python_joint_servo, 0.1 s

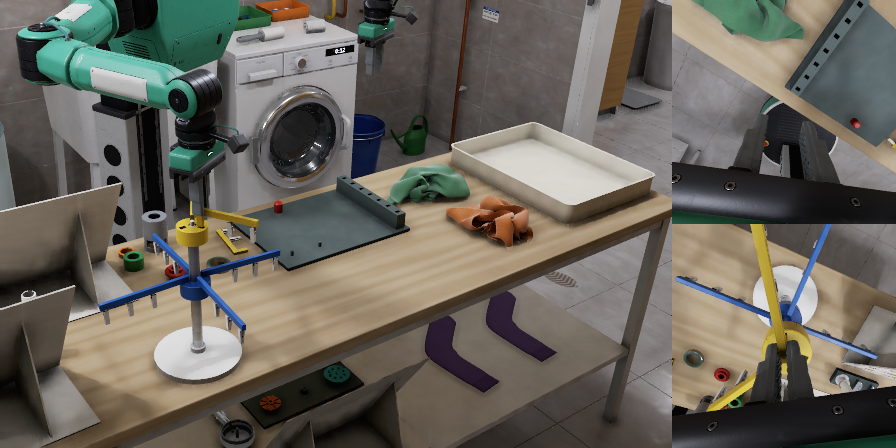R joints 95 65 -94 64 -89 90 -9, 633 -635 337, 2 0 -100, 14 -99 0, 7. L joints 91 44 -84 110 93 -96 65, 547 187 358, 0 0 -100, -1 -100 0, 31. Torso joints 762. Base. Camera 1459 -1650 1017, -42 77 -48, 87 50 4
right.servo_j([1.656, 1.140, -1.634, 1.118, -1.547, 1.579, -0.159])
right.gripper.move(0.007)
left.servo_j([1.589, 0.773, -1.469, 1.912, 1.616, -1.668, 1.132])
left.gripper.move(0.031)
torso.move(0.762)
base.move(0.000, 0.000, 0.000)

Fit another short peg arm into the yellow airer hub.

right.servo_j([1.647, 1.143, -1.634, 1.123, -1.547, 1.567, -0.157])
right.gripper.move(0.000)
